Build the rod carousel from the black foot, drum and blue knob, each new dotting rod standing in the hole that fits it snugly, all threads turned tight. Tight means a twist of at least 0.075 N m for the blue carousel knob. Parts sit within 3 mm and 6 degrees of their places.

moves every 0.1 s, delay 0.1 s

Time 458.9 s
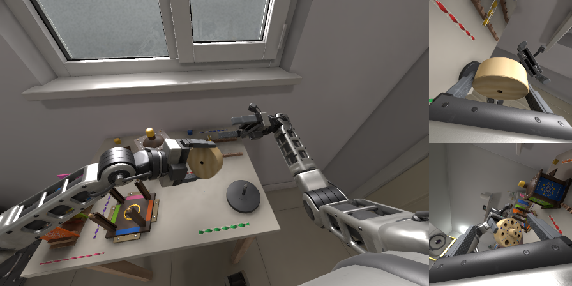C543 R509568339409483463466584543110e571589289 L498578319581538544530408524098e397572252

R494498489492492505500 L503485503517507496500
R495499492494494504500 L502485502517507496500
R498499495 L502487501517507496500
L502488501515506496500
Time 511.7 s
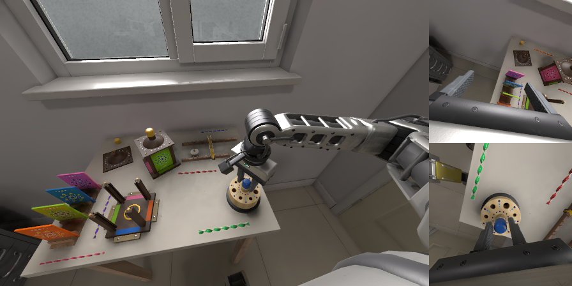C543 R526598310500600500417500556034e598547305 L378556290483577561596500527110e382521185

R500500500500443500500
R500500500500443500500
R500500500500443500500
R500500500500443500500
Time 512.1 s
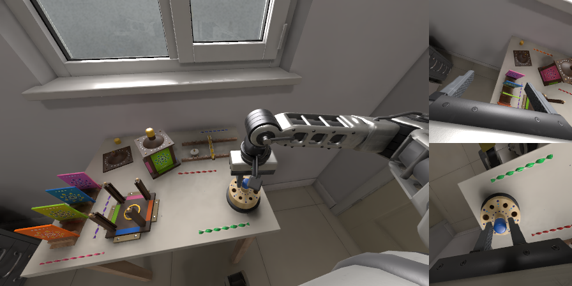C543 R526598310500600500403500476034e598546305 L378556290483577561596500527110e382521185

R500500500500443500500
R500500500500443500500
R500500500500447499500
R500500500500467499500
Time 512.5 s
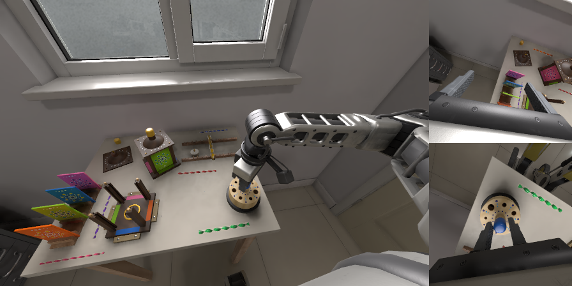C543 R526598310500600500452500412034e598545306 L378556290483577561596500527110e382521185

R500500500500488500500
hold
R500500500500500500488
hold
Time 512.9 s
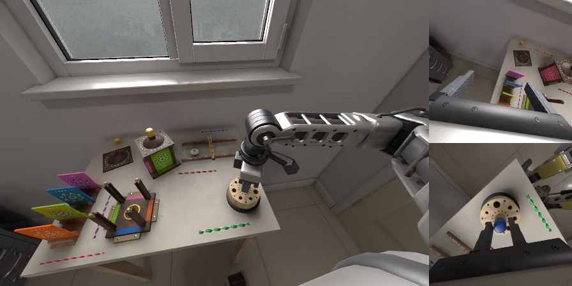C543 R526598310500600500471500404032e598544306 L378556290483577561596500527110e382521185

hold
hold
R500500500500501500496e500496501
R500501500500508500500
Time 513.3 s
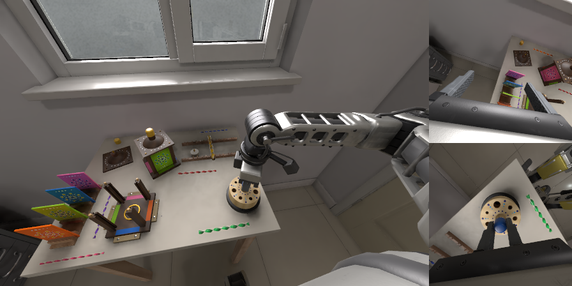C543 R526598310500600500470500404025e598544306 L378556290483577561596500527110e382521185

R500502500500518500500
R500502500500533500500
R500502499500546500500
R500501499499554500500
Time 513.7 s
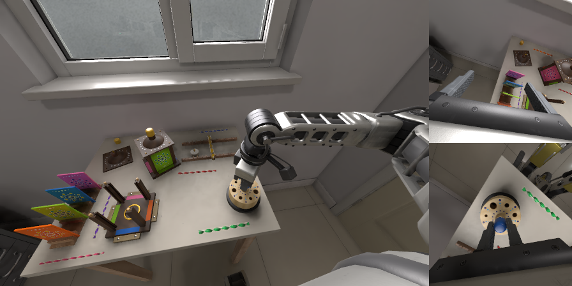C543 R526598310500600501433501426025e598544306 L378555290483577561596500527110e382521185

R500501499499555500500
R500501500500555500500
R500501500501555500504
R500501499500555500500
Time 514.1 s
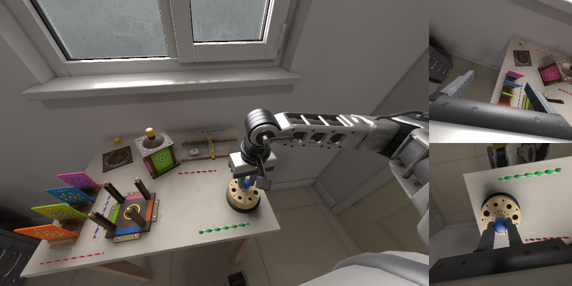C543 R526598310501600500400501495025e598547305 L378555290483577561596500527110e382521185

R499500500500555500500
R499500501500555500500e500501500
R500500501501555500500
R500500500500555500500
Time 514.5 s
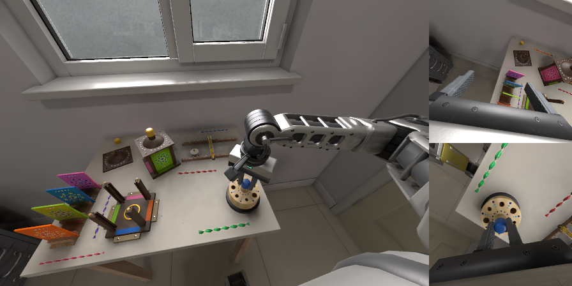C543 R526599310500600500426500568025e598548305 L378556290483577561596500527110e382521185

R500500500500554500500
R500500501500555500500
R500500500500554500500
R500500500500548500500
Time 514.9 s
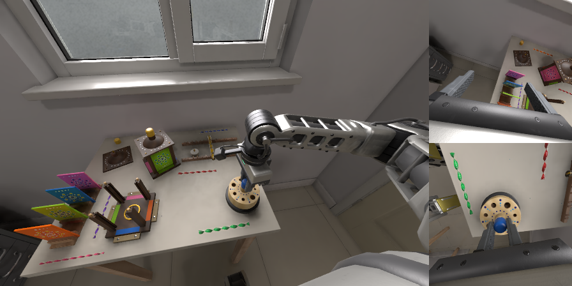C543 R526599310500600500495500600025e598550304 L378556290483577561596500527110e382521185

R500500500500541500500
R500500501500532500500
R500500500500523500500
R500500500500513500500
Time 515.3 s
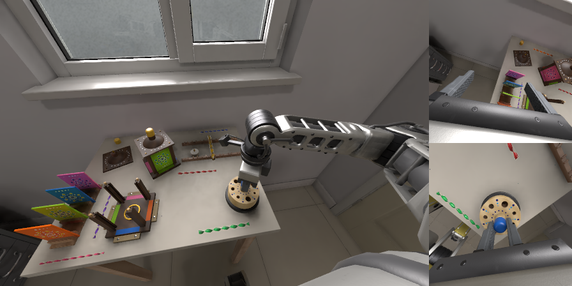C543 R526599310500600499541501591025e598552304 L378556290483577561596500527110e382521185

hold
hold
R500500500500501500510
R500500500500501500509
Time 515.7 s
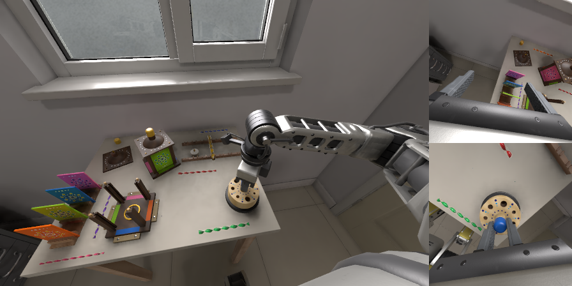C543 R526599310500600500545501589031e598552303 L378556290483577561596500527110e382521185

hold
hold
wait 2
R499491502500501500500
R497482504501502500500
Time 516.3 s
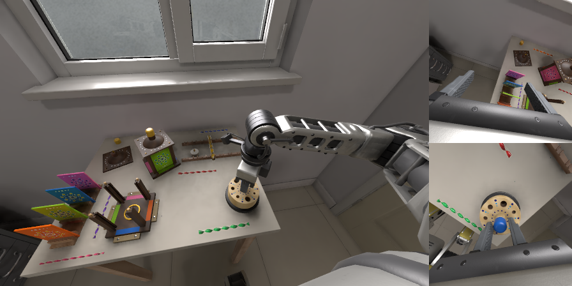C543 R526598310500600500546501589034e598552304 L378556290483577561596500527110e382521185

R492479511501505500500
R486481518501509501500
R479485528502513502500
R475490535503516502491
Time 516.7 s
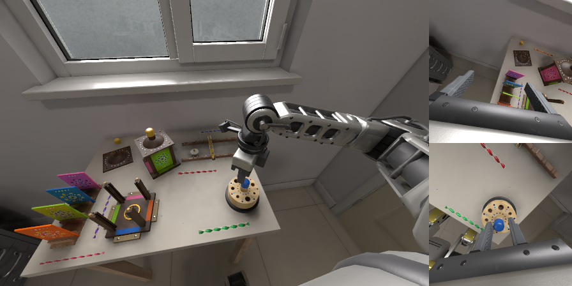C543 R522590316499600501554500584034e592549309 L378556290483577561596500527110e382521185

R473496538504517502500
R474502538506517503500
R476509536509517505500
R478515535511516506500
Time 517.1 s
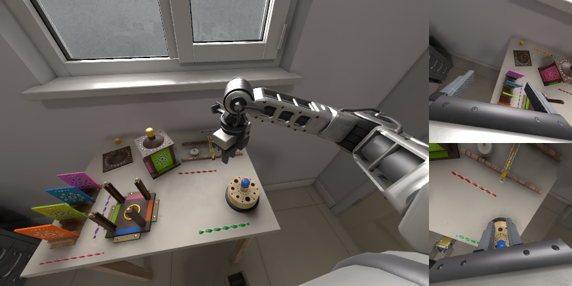C543 R511589332496600509573497568025e581550313 L378556290483577561596500527110e382521185

R479519534512515506500
R480520533512514506500
R483517533512514507500
R487513534513514507500
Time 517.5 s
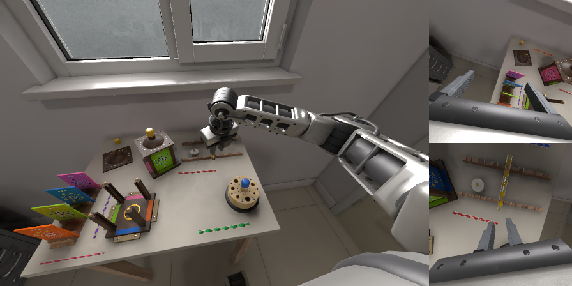C543 R502597346491596526587494549025e575555314 L378556290483577561596500527110e382521185

R491509534513514506500
R494505533512514506500
R498505527511514507500e497504499
R500508519510512506500
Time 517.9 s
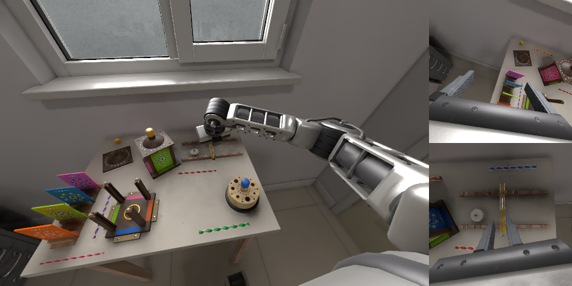C543 R498600360490589544596496529025e572557314 L378556290483577561596500527110e382521185

R501511511508510505500
R500511505506507504500
R500507502504504502500
hold
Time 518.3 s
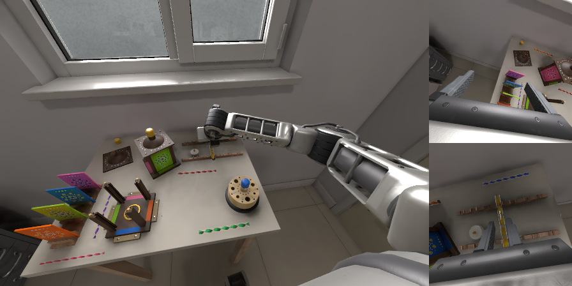C543 R498604364491583555599500516025e572561312 L378556290483577561596500527110e382521185

hold
hold
R500505498
R501510497
R501513497
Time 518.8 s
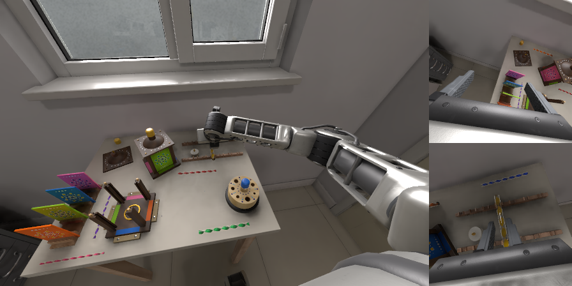C543 R498606364491583556599500515025e572562312 L378556290483577561596500527110e382521185

R501513499
R500512499
R500510499
R500508500
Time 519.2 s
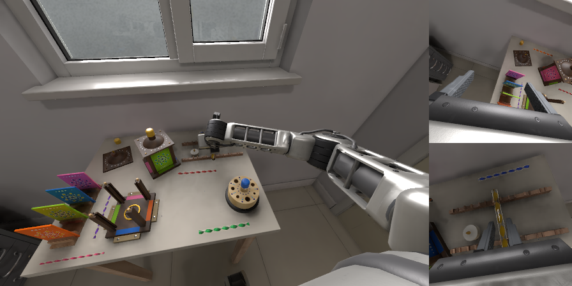C543 R499611363491583555599500515025e572564311 L378556290483577561596500527110e382521185

R500506500
hold
R500501500
R500500500500500500475
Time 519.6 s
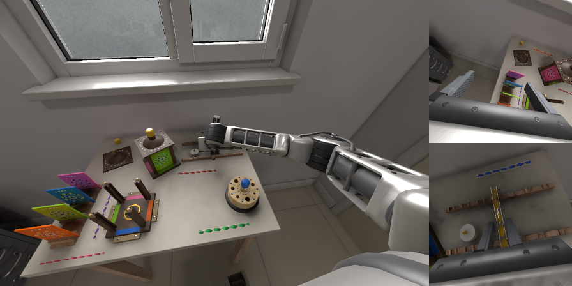C543 R499613363491583556599500515025e572564311 L378556290483577561596500527110e382521185

hold
hold
hold
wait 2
R500491499499500500500
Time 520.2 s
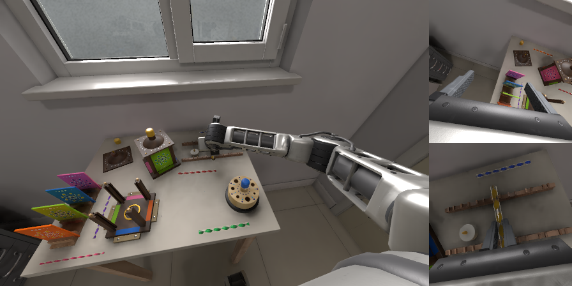C543 R499613363491583556599500515012e572564311 L378556290483577561596500527110e382521185

R501482497498501501500
R504477493495504502500
R507478488492507503500
R509479483490509505500
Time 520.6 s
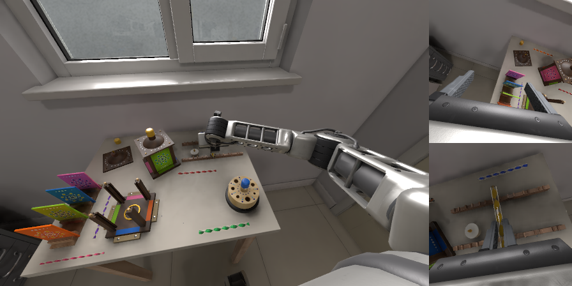C543 R500605360492586550599504510012e574561312 L378556290483577561596500527110e382521185

R511481480488510506500
R512482478486512506500
R512483477486512507500
R512483477486512507500
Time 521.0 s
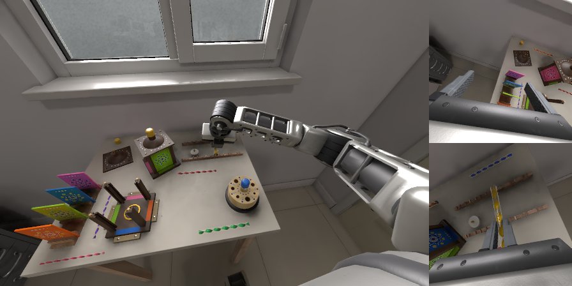C543 R504597352491593537599512494012e578560311 L378556290483577561596500527110e382521185

R512483477485512506500
R512483477485512506500
R511483477486512507500
R512483477486513507500
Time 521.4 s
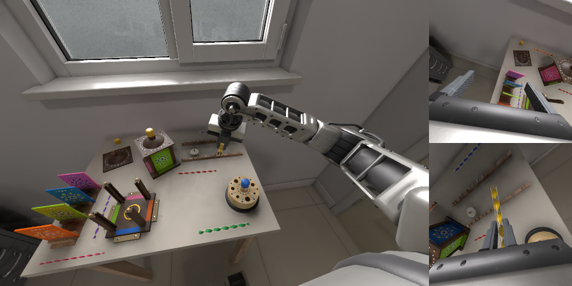C543 R510590342486597519595519473012e583559309 L378556290483577561596500527110e382521185

R512482477485512507500
R514483477485511507500e519492494
R515483476486511508500e528486491
R518482475487511510500e532489485
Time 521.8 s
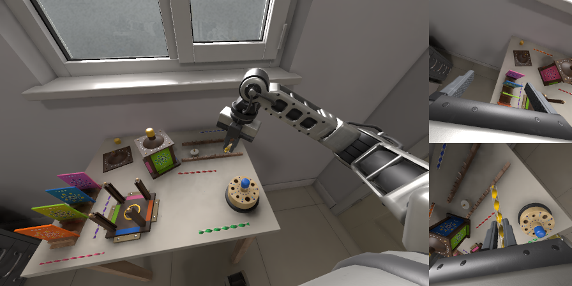C543 R516582331476597499584521451012e592555306 L378556290483577561596500527110e382521185

R519482475486510510500e532493481
R520483474486510510500
R520483475486510511500
R520485474486510511500
